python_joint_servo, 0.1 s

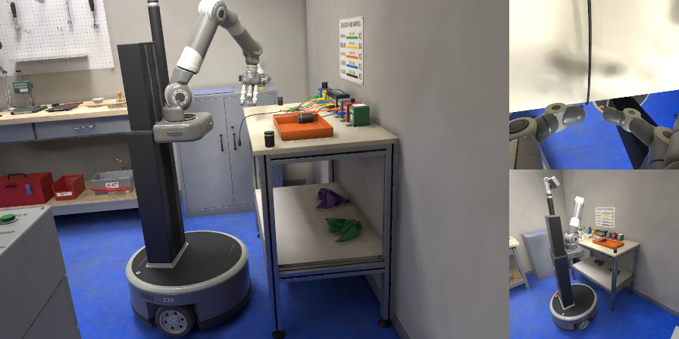R joints -23 25 43 106 -38 78 136, 304 393 928, -10 -14 -99, 9 -99 13, 23, tips 0 -24 158, 30 125 157, 0 22 160, -30 125 157. Torso joints 660. Base. Camera 694 -1805 1274, -17 94 -30, 99 15 -8
arm.servo_j([-0.404, 0.434, 0.745, 1.852, -0.671, 1.361, 2.372])
arm.gripper.move(0.023)
arm.move_thumb(0.000, -0.024, 0.158)
arm.move_index(0.030, 0.125, 0.157)
arm.move_middle(0.000, 0.022, 0.160)
arm.move_ring(-0.030, 0.125, 0.157)
torso.move(0.660)
base.move(0.000, 0.000, 0.000)

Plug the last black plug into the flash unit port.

arm.servo_j([-0.417, 0.451, 0.737, 1.872, -0.664, 1.313, 2.414])
arm.move_thumb(0.000, -0.025, 0.158)
arm.move_middle(0.000, 0.023, 0.160)
